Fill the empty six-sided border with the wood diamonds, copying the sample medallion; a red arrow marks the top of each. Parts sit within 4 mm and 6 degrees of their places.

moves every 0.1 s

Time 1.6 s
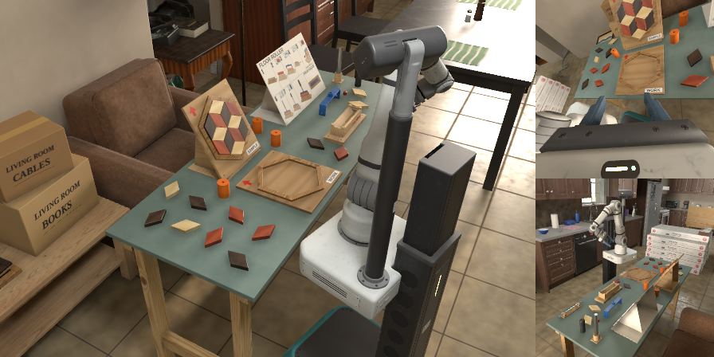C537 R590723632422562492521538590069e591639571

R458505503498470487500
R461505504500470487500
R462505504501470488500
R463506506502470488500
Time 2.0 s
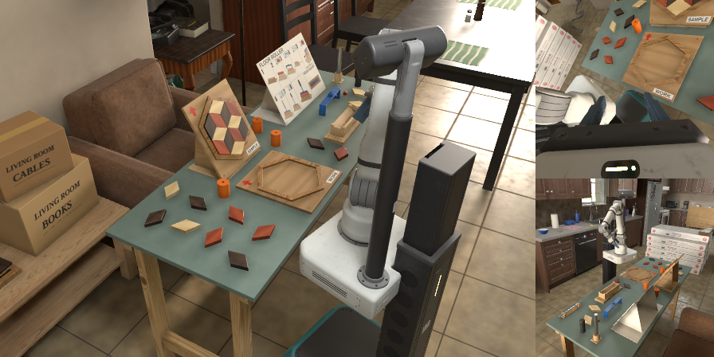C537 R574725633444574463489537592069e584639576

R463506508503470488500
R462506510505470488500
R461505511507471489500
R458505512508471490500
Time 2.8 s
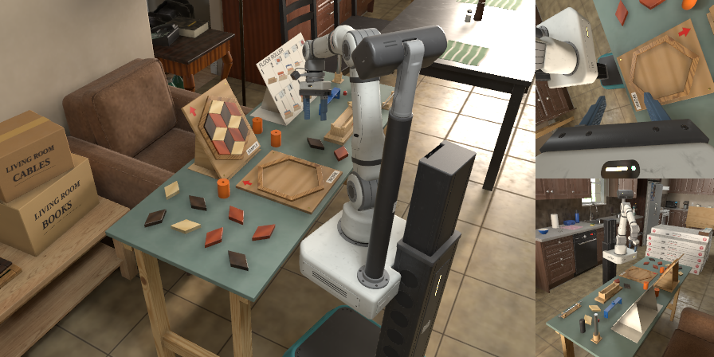C537 R537730643506592461431531565069e565642584

R437506515513471495500
R433506513513472496500
R431507510514474497500
R429507507513476499500
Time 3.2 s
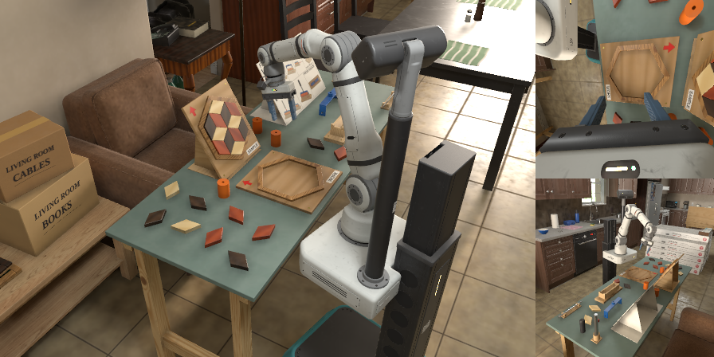C537 R510733647522596485412526539069e551645586

R429506504513477500500
R429506501512479501500
R428506497512480502500
R428506494511481503500
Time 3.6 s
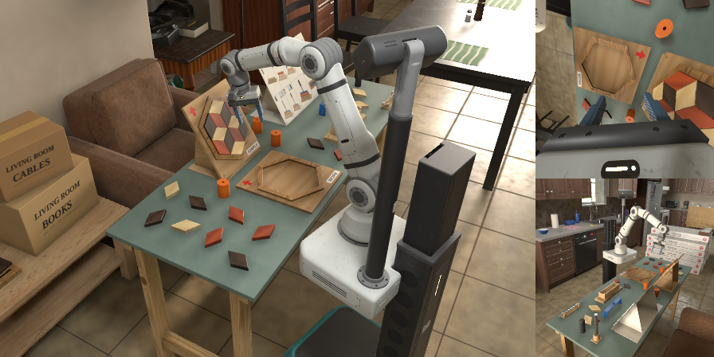C537 R481735646522597508403521516069e537649585

R428506491511482504500
R429506488511483505500
R429506485510483506500
R429506483510484506500
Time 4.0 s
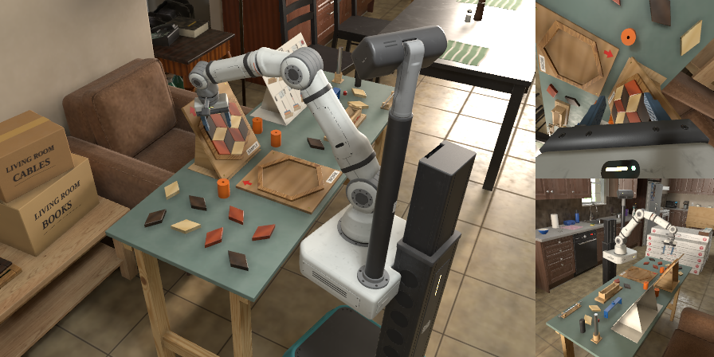C537 R452737640512596526401514494069e524655581

R429506482510486506500
R429506480509487507500
R430507479509487509500
R438506482508489509500
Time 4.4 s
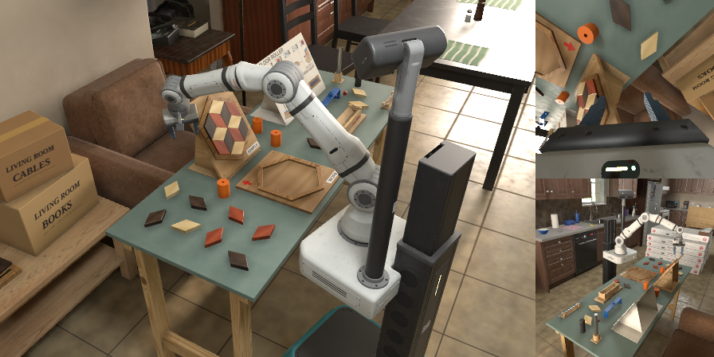C537 R423740631496592539403506477069e511663577

R449506487506492508500
R464504494504495506500
R477503498502498504500
R488502500501499503500
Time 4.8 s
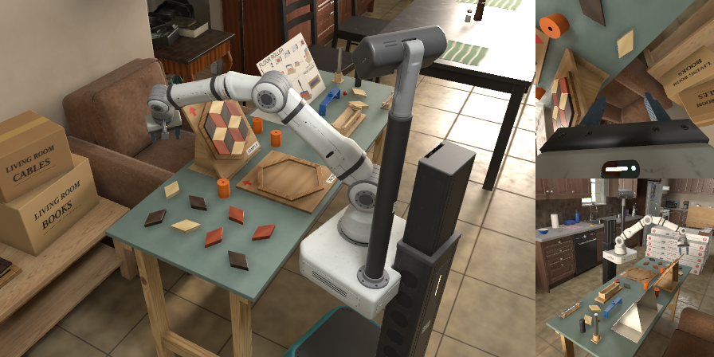C537 R410741628488589543404501471069e504670574

hold
hold
hold
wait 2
R500503500e500504500
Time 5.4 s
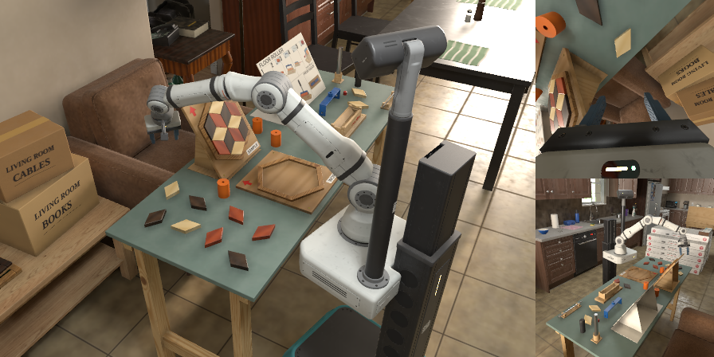C537 R409742628486589543404500470069e503670574

R500508500e500510500
R500515500e500516500
R500520500e500520500
R500526500e499523500
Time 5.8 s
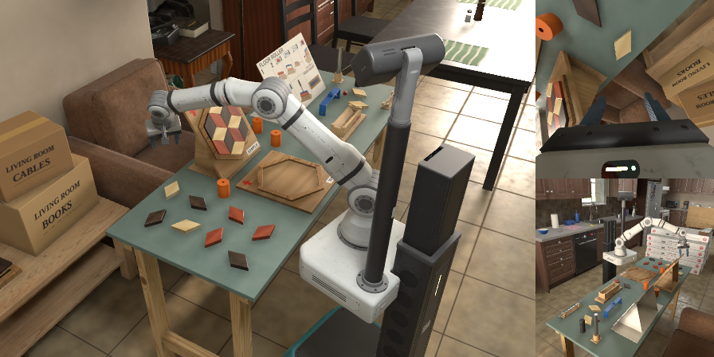C537 R409747628486589543404500471069e503675574

R500529500e499524500
R500526500e499523500
R501521500e500522500
R501521500e500522500
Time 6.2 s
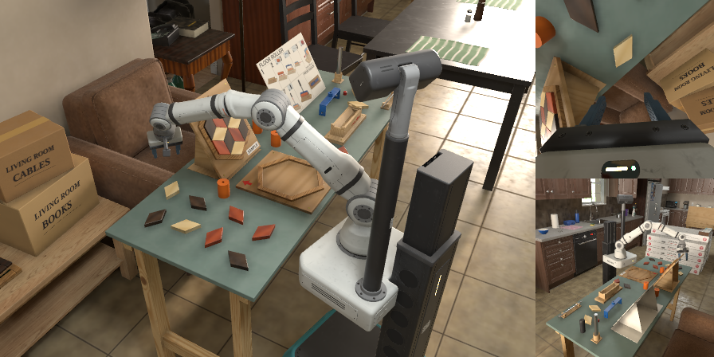C537 R409758628486589543404500470069e503685575

R500521500e500522500
R500522500e499522500
R500520500e500522500
R501521500e500522500
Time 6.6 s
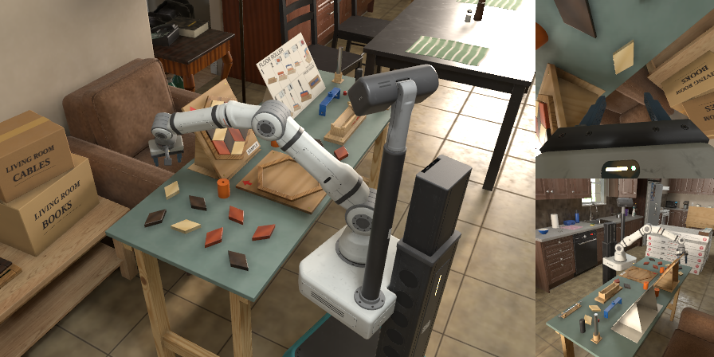C537 R409767628486589543404500471069e503694575

R500521500e500522500
R500522500e500522500
R500522500e499522500
R500521500e500522500
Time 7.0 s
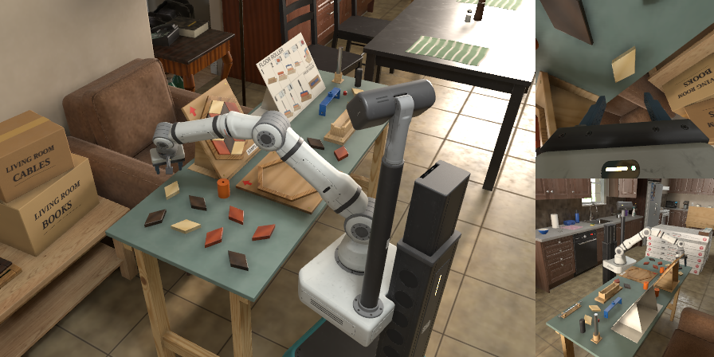C537 R409776628486589543404500471069e503703575

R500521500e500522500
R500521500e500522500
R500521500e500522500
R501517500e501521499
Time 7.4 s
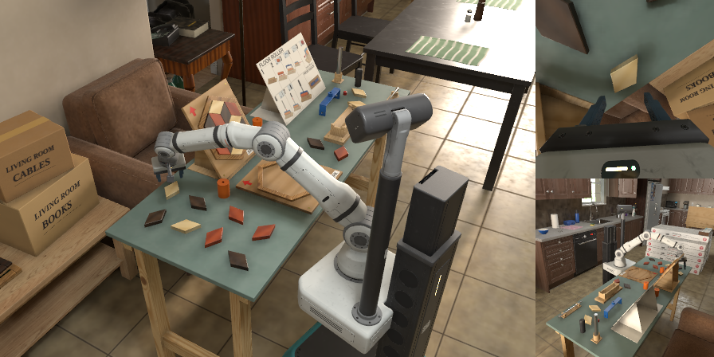C537 R409784628486589543404500471069e503711575

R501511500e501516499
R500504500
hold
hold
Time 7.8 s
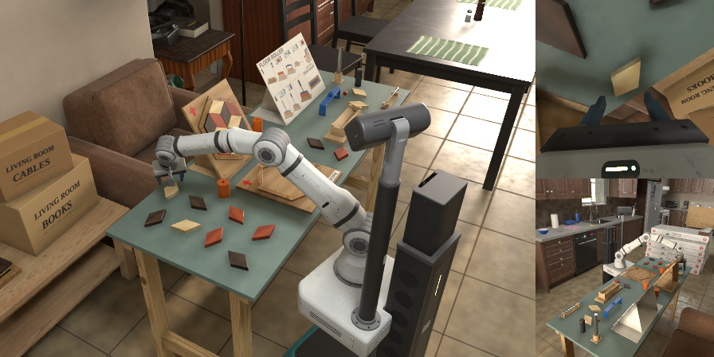C537 R409787628486589543404500471069e503716575

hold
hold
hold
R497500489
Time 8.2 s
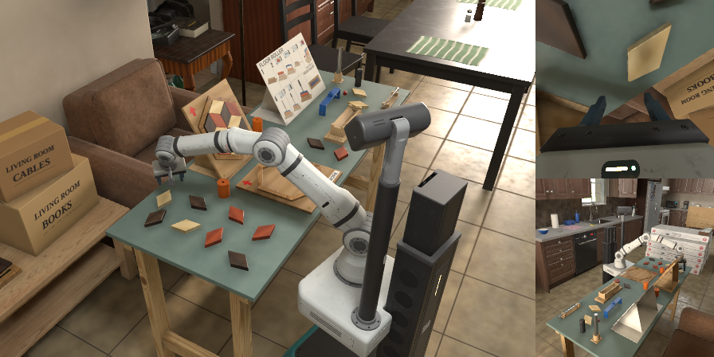C537 R409787628486589543404500471069e503716575

R494500477500501500500
R491500469
R491501471501502499500
R493503478
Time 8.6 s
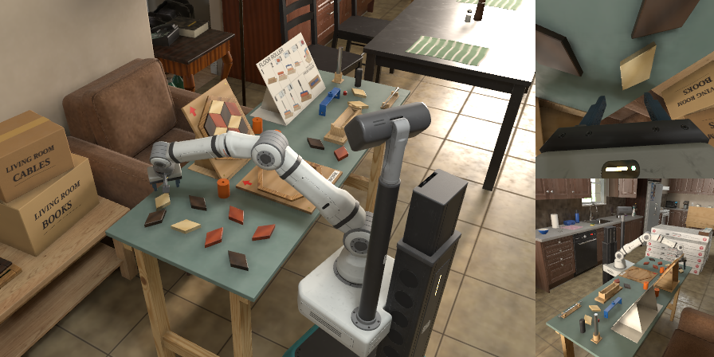C537 R406787618487589544404500472069e502716570

R496503486500501500500
R499502495
R500500499
hold
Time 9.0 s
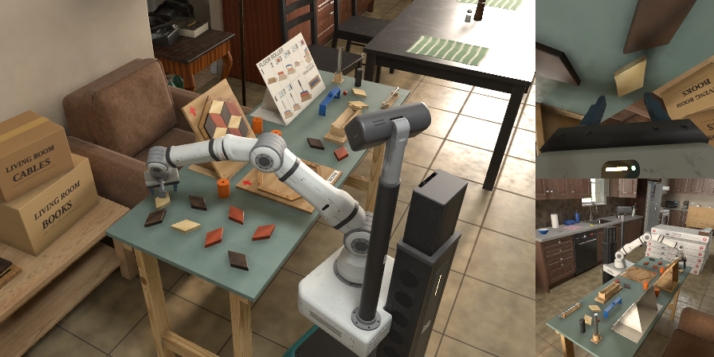C537 R405788614488589544404500473069e501716568

hold
hold
hold
R498503496
R496506492500501500500
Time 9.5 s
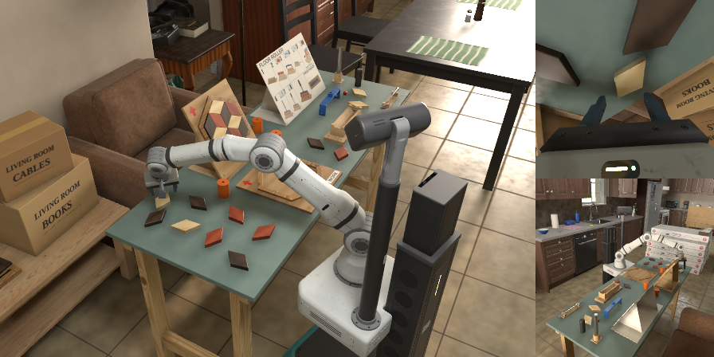C537 R405789613488589544404500473069e501717568

R495508490500502501500
R496507492500502501494
R498508496
R499509499
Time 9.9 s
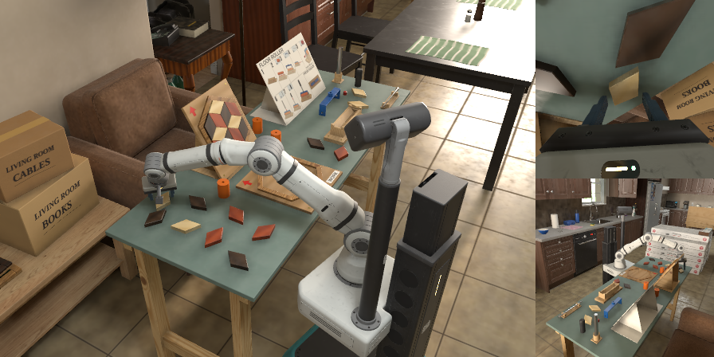C537 R403792611488589544403499475063e499718567

R500507500
R500504500
hold
hold
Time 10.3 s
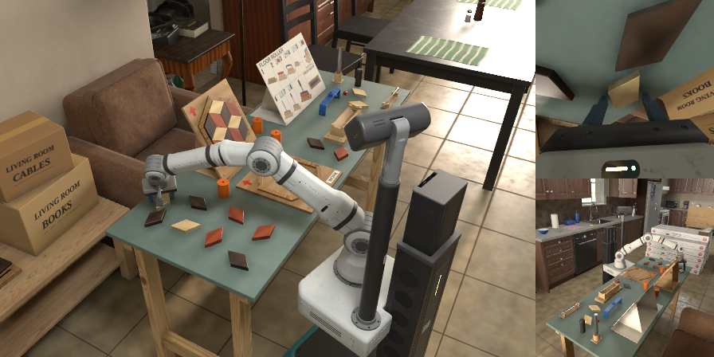C537 R403794611488589544403499475063e498719567

R500499500500500500478
hold
hold
hold
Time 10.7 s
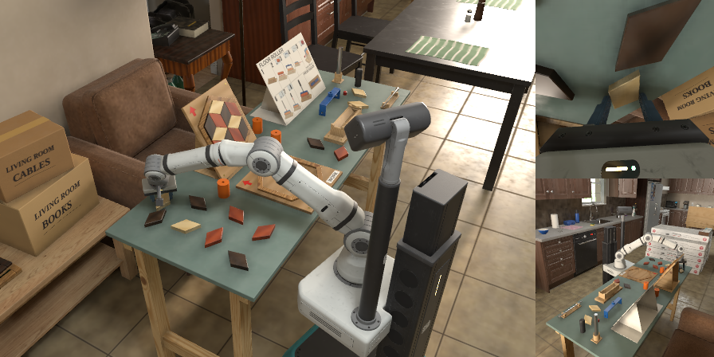C537 R403794611488589544403499475051e498719567

hold
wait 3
R501494500
R501487500
R501474500
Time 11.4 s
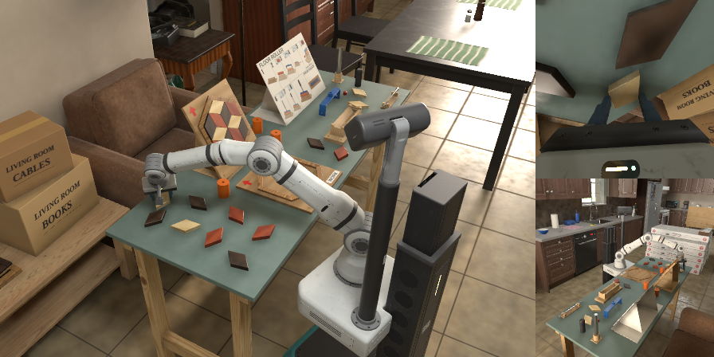C537 R403791611488589544403499475050e499718567

R505465501
R520459503500501500500
R537460506500502500500
R552470510500503500500
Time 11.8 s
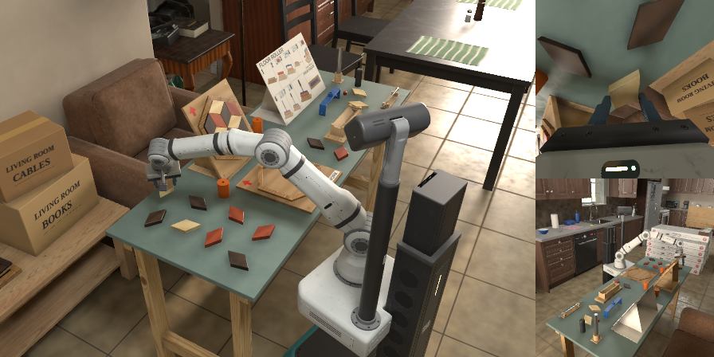C537 R411777612488589544403499476050e507709566

R558481512500504499500
R561489515499505499500
R560492516499504499500
R558495518500504500500
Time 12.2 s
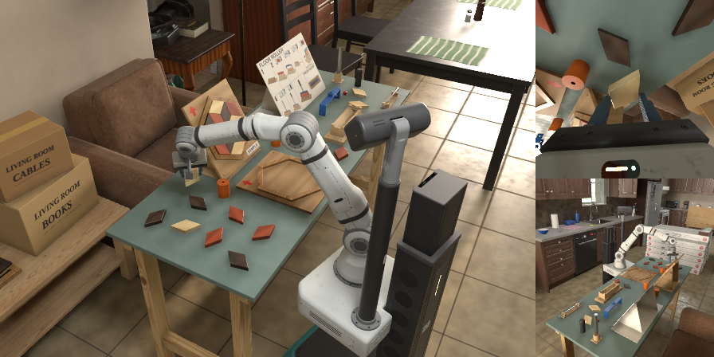C537 R434771618491589544402499481050e525695566

R554497518500504500500
R551498519500504499500
R550498521500503499500
R550499522500503499500
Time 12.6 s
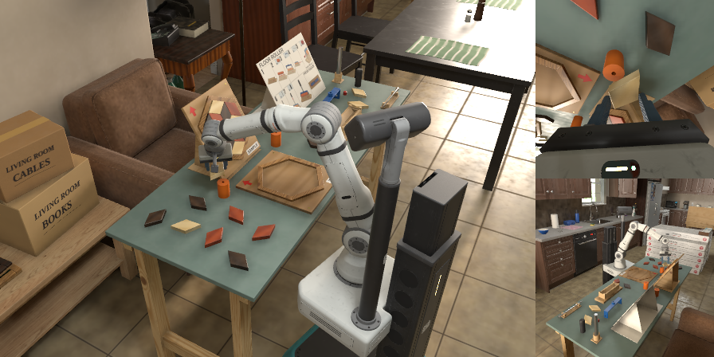C537 R455770627493589545401500486050e540688566

R549499523500504500500
R550501526500504500500
R551502529500504500500
R552503532500504499500
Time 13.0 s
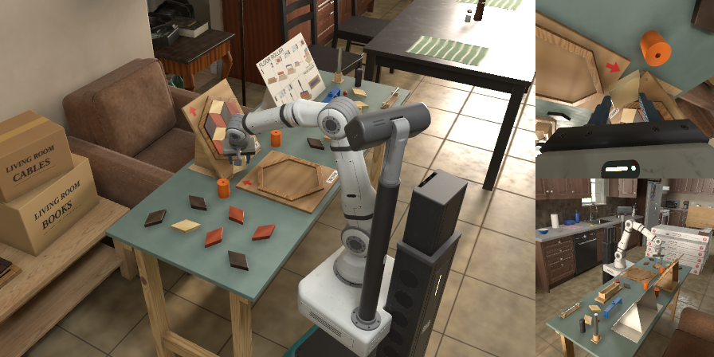C537 R475771637495589545400499491050e552685566

R552505533500504499500
R551510535500504499500
R547516534501504500500
R533523525
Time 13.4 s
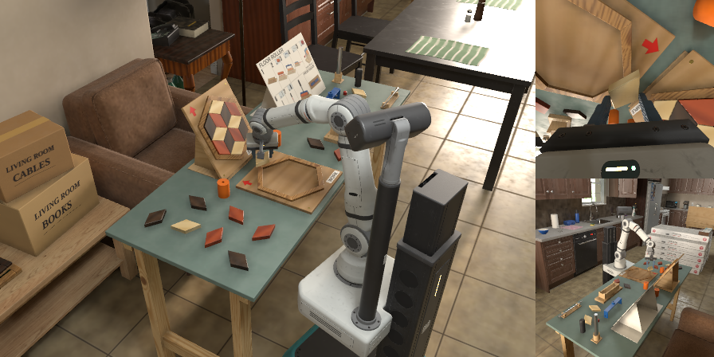C537 R495775652498589545400500496050e558684568

R519526514
R507521505
R502514501
R500507499
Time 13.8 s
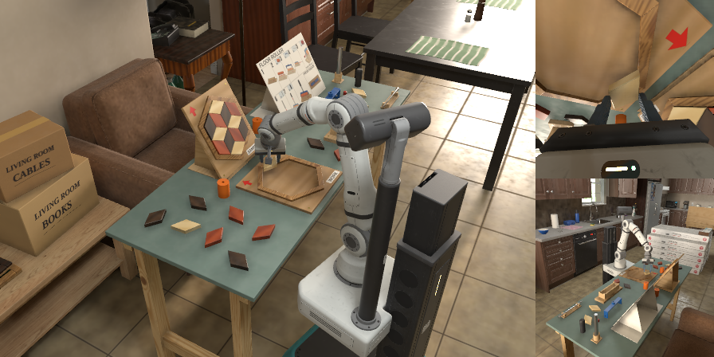C537 R500783656499589546400500497050e557685571

hold
hold
R500499500
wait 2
R500500500
R500502501499501500500
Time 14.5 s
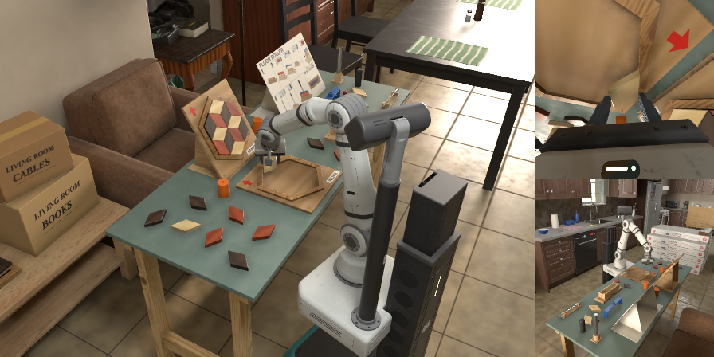C537 R500784656499589546400500497050e556685571

R500504501
R499506502500501500500
R499506501500501500500
R499506501500502500500
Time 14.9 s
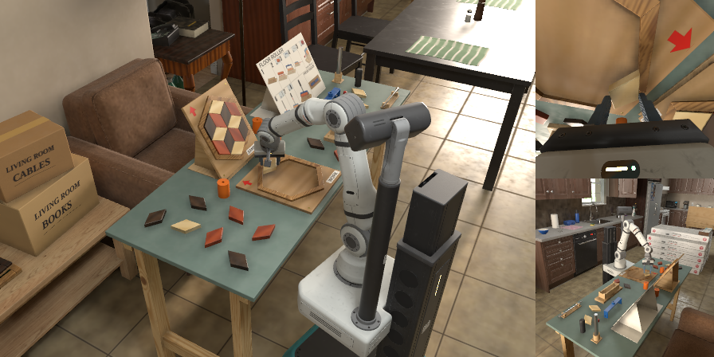C537 R500786656499589545400500499050e555685572

R500505502
R500506501
R500506500
R500506500
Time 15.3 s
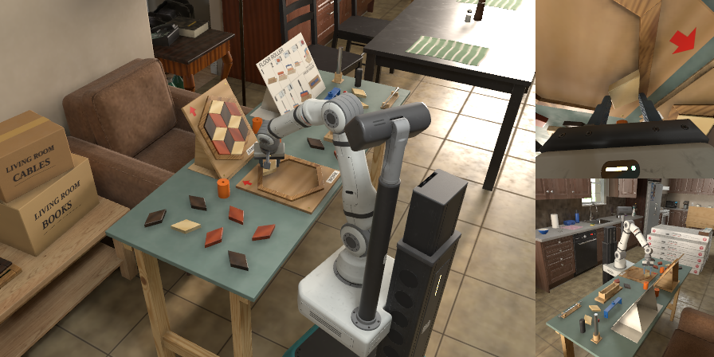C537 R500789657500589545400500500050e554686574

R500505500
R499506501
R498505501500500500510
R499503501500500500508
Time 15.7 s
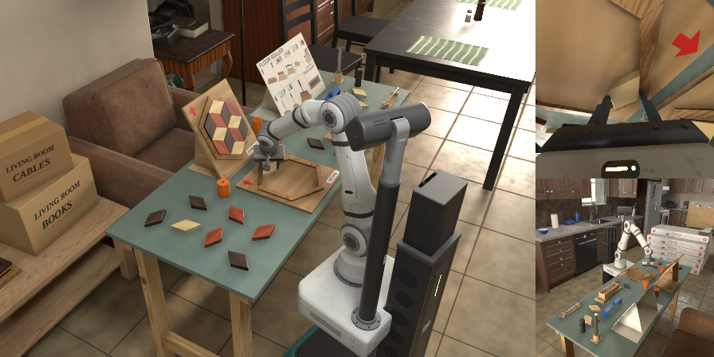C537 R500791657500589545400500500053e553686575

hold
hold
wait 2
R500493500
R499484499500500500510
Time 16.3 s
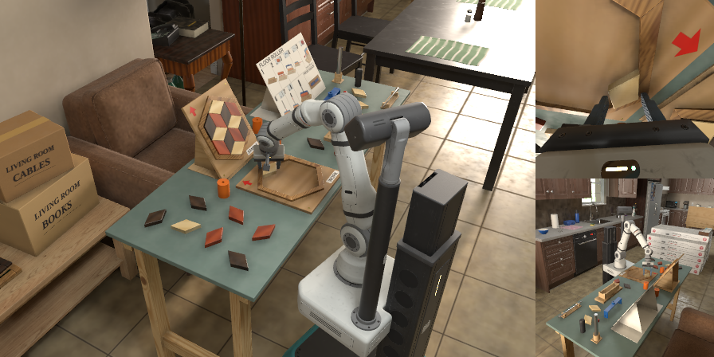C537 R500790657500589545400500500058e553686575

R496472497500498500500
R490466493500494500500
R474467482499485500500
R457474470499476500500
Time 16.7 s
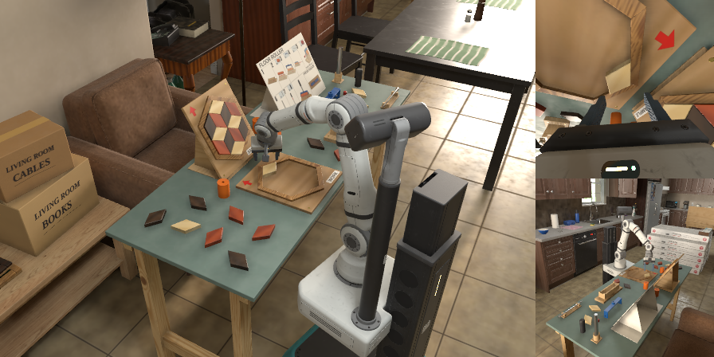C537 R495778654496589545400500491068e557684569

R445484462499470500500
R443491460499469500500
R444497460498469500500
R445499461498469500500
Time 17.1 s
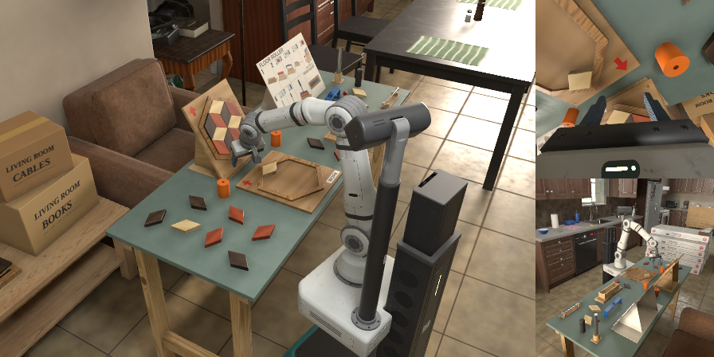C537 R473773637479590538413500451068e555684566

R446501461499469500500
R447502462499470500500
R450504463499472499500
R452507465499473499500
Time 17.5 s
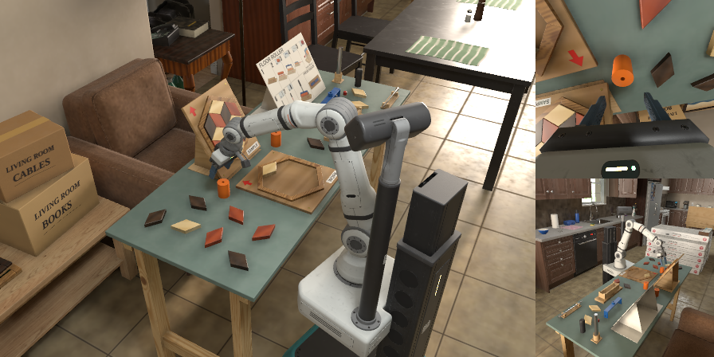C537 R453774622467591526440500420068e548686566

R453512466499473500500
R456518468499475500500
R468526476499482500500
R481531485499489500500
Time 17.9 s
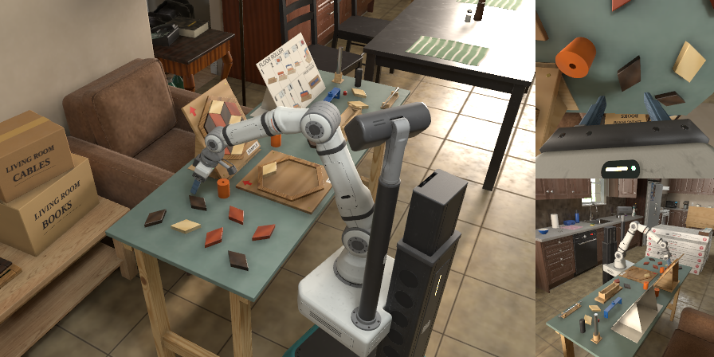C537 R436780609461591513469500405068e537690568

R493525494
R498516498500498500500
hold
hold
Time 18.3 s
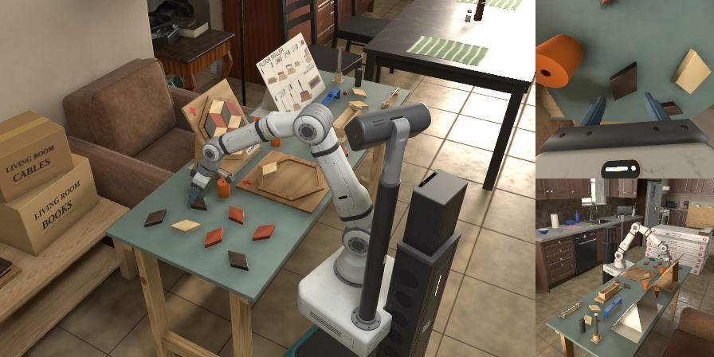C537 R434788607461591511473500404068e533692569

hold
R501507501
R500513501500500501494
R500515501
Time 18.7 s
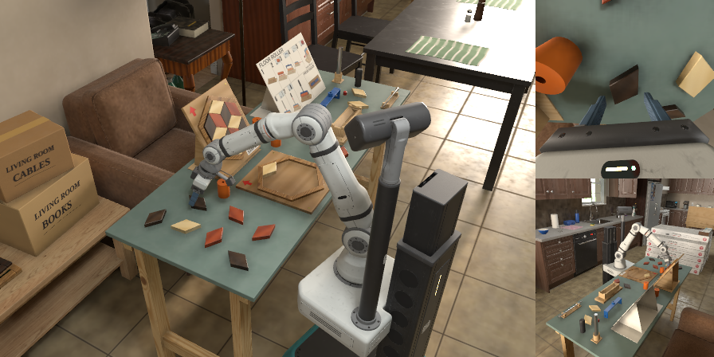C537 R434791608460591511473500404066e532692569

R500511500
R501507500
R500504500
R500501500
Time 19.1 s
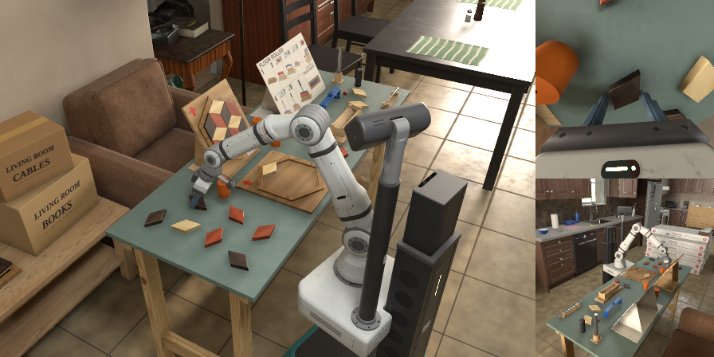C537 R434794608460591511473500404062e531693570

hold
R500500500500500500478
hold
hold
hold
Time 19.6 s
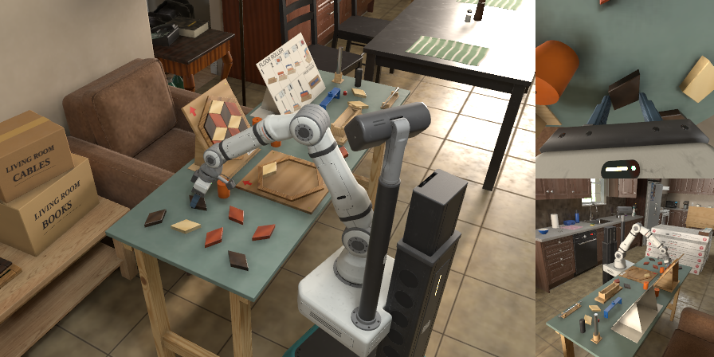C537 R434794608460591511473500404051e531693570

hold
hold
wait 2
R500494500
R502487499500501500500
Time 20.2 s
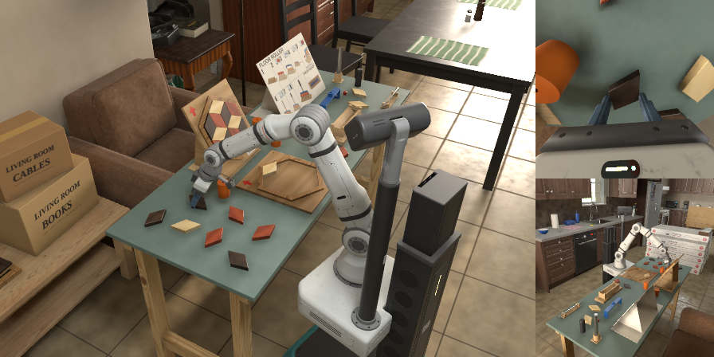C537 R434793608460591511473500404050e531693570

R508478495
R516474489500501500500
R531477481500502500500
R544484475500504500500
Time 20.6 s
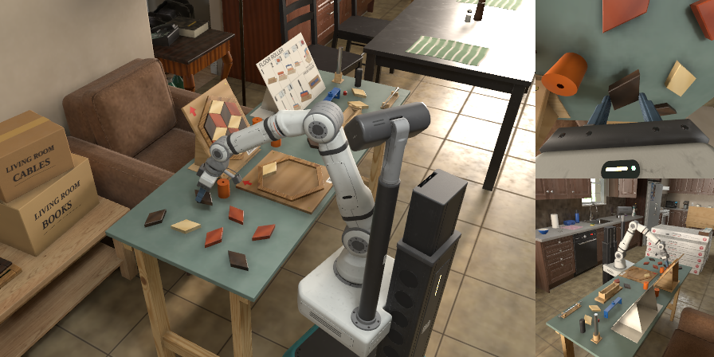C537 R443784602460591512471500404050e540688565

R554491475500505500500
R558494479499505499500
R562497488499505499500
R563497498500506499500
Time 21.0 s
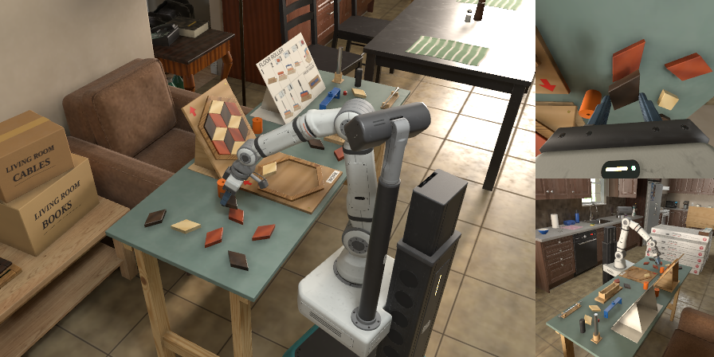C537 R467782596461591514464499407050e560682557

R561498513500506499500
R557499526500506499500
R550501540500506499500
R543501548500506499500
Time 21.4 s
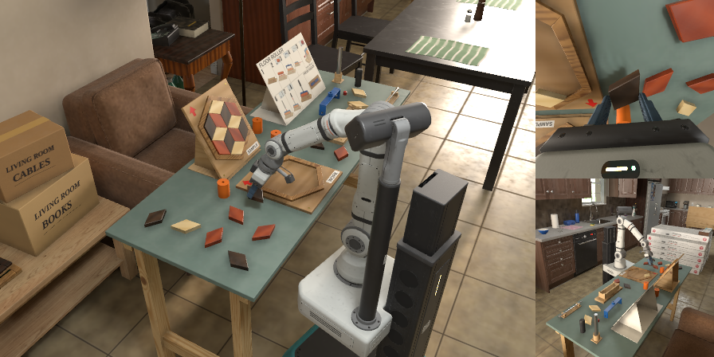C537 R488781607463591518457499410050e575681551

R535503556500506499500
R528504558500505500500
R520505551500504500500
R513506540501503500500
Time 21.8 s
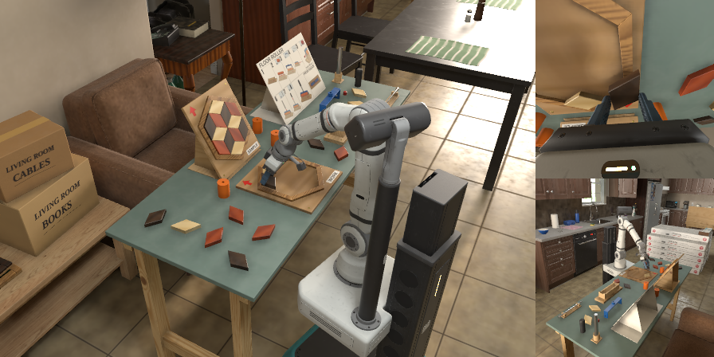C537 R498783628464591519451499413050e571681556

R507507524
R503508512
R501505504
hold
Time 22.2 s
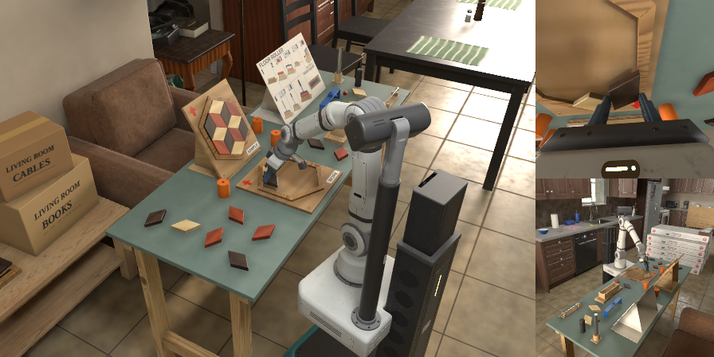C537 R499786633464591520450500413050e568681560

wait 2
R500500500
R499502501
R499504501
R499505500
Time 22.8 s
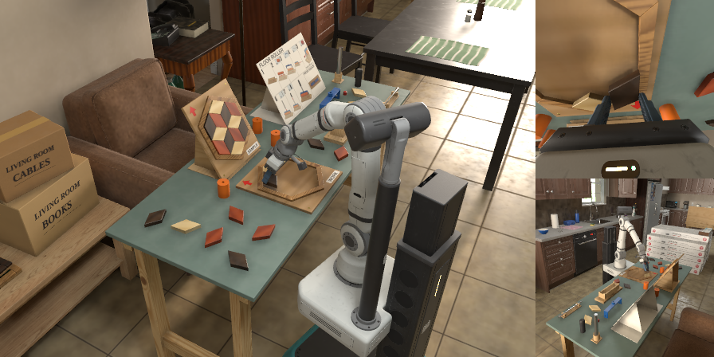C537 R499787633464591520450500413050e568681561

R500505499
R500505500
R500505501
R500505500
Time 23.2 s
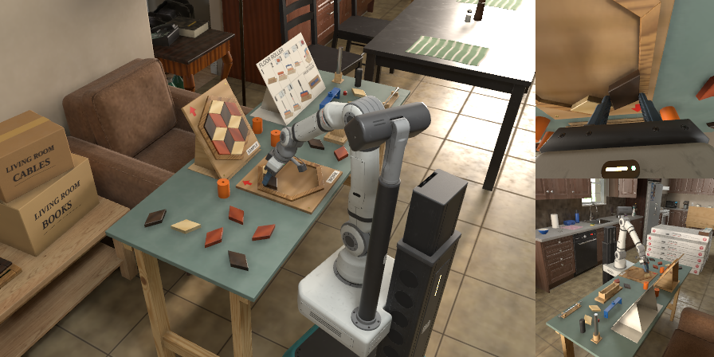C537 R499789633464591520450500413050e567682562

R499505499
R499505499
R499505500500500500510
R499503500500500500508
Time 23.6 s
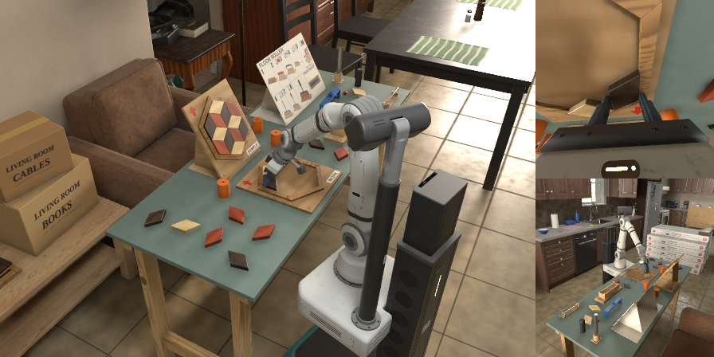C537 R499791633464591520450500413052e566682563

hold
hold
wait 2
R500493500
R499486498500499500510
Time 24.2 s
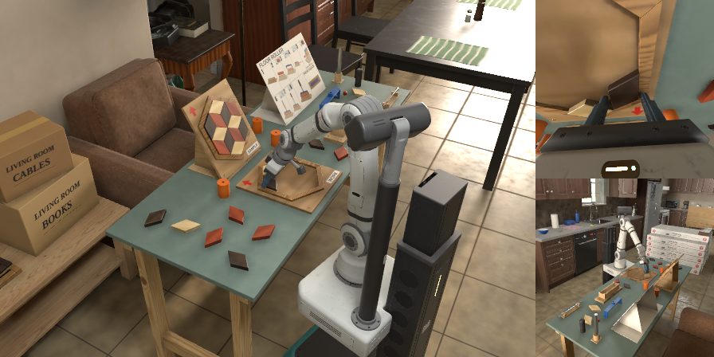C537 R498790633464591520450500413058e566682563

R493482488500495500500
R484484476500490499500
R473489460500484499500
R466494449500479499500
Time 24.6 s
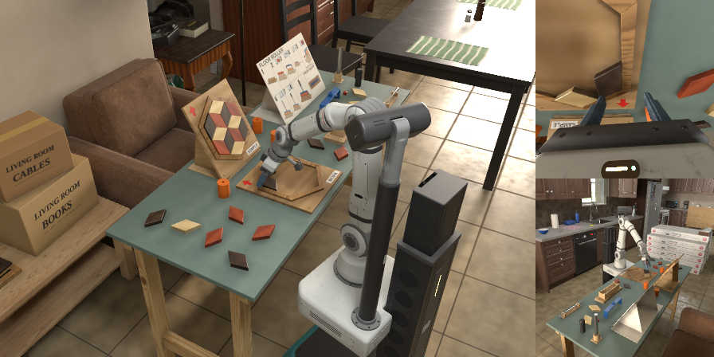C537 R493784624463591516462501408068e569681558

R462498443499476500500
R461499442499476500500
R462500441499476500500
R462500441499476499500
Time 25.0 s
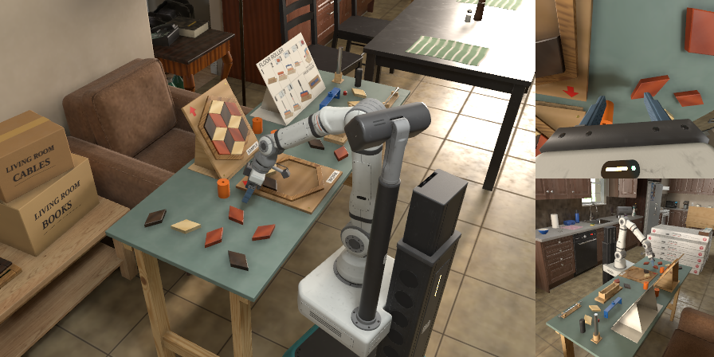C537 R478784601460592503493501400068e567681556

R462500441499475499500
R461501441499475500500
R462502441500476500500
R463503444500477500500
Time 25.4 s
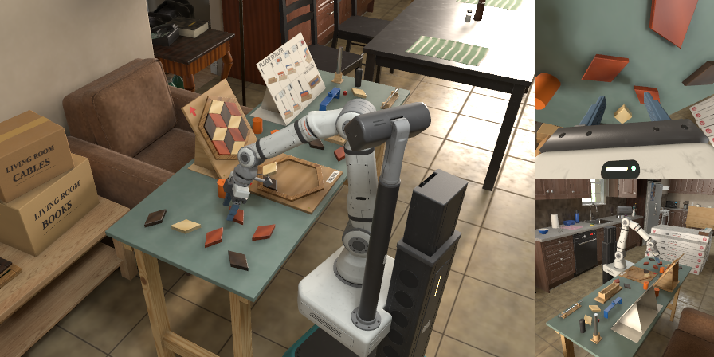C537 R463784577463592490527501404068e560682556

R469505453499480500500
R477508465499485500500
R488509480499492500500
R495509491
